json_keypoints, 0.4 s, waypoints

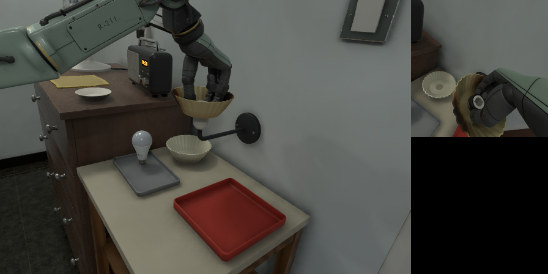R 748 54 248, 0 0 -100, 97 26 0, 38, tips 19 28 149, 31 85 150, 8 85 150, -13 49 75. Camera 474 -481 421, 44 80 -40, 89 -44 9
{"arm": {"points": [748.0, 53.9, 367.8, 720.0, 46.4, 247.8, 775.9, 61.5, 247.8], "thumb": [19.4, 27.9, 148.6], "index": [30.7, 85.2, 149.9], "middle": [8.1, 84.6, 149.8], "ring": [-13.4, 48.6, 75.0]}}

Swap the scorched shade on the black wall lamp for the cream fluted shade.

{"arm": {"points": [749.3, 54.0, 370.7, 728.7, 48.5, 250.7, 770.0, 59.6, 250.7], "thumb": [21.3, 52.6, 141.7], "index": [28.9, 71.3, 146.9], "middle": [8.0, 70.8, 145.8], "ring": [-13.4, 49.6, 70.9]}}
